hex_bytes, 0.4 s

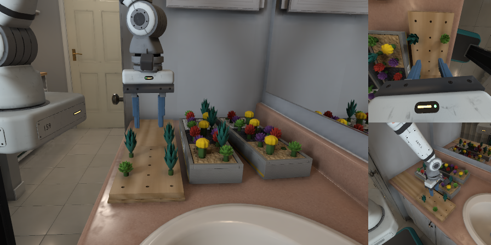R -79 170 576, 0 100 1, -98 0 -21, 44. Base. Camera 302, 1 28 96, 100 -2 0

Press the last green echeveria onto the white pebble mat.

9C7A58863800800800992800800800
